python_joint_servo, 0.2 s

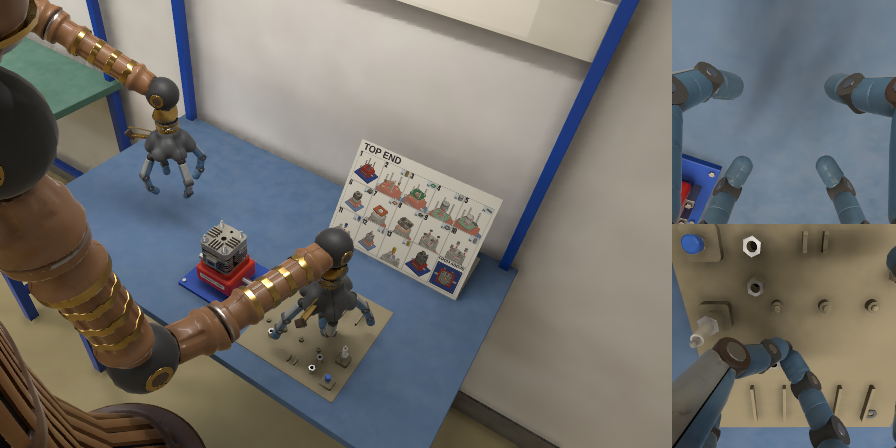R joints 23 5 -28 89 2 -92 -59, 575 -214 56, 1 0 -100, 43 90 0, 0, tips 0 -8 179, 116 0 177, 0 9 179, -115 0 177. L joints 73 70 -129 103 57 -60 -43, 499 396 115, 0 0 -100, -1 100 0, 101, tips 0 60 179, 61 0 179, 0 -60 179, -60 0 179. Torso joints 691. Base. Camera 72 -745 1108, 49 52 -69, 78 -62 9
right.servo_j([0.396, 0.084, -0.487, 1.545, 0.040, -1.608, -1.031])
right.gripper.move(0.000)
right.move_thumb(0.000, -0.008, 0.179)
right.move_index(0.116, 0.000, 0.177)
right.move_middle(0.000, 0.009, 0.179)
right.move_ring(-0.115, 0.000, 0.177)
left.servo_j([1.267, 1.218, -2.254, 1.798, 0.997, -1.049, -0.745])
left.gripper.move(0.101)
left.move_thumb(0.000, 0.060, 0.179)
left.move_index(0.061, 0.000, 0.179)
left.move_middle(0.000, -0.060, 0.179)
left.move_ring(-0.060, 0.000, 0.179)
torso.move(0.691)
base.move(0.000, 0.000, 0.000)

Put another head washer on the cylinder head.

right.servo_j([0.336, 0.075, -0.521, 1.620, 0.038, -1.679, -0.935])
right.move_thumb(0.000, 0.000, 0.174)
right.move_index(0.115, 0.000, 0.177)
right.move_middle(0.000, -0.004, 0.171)
right.move_ring(-0.115, 0.000, 0.178)
left.move_index(0.062, 0.000, 0.179)
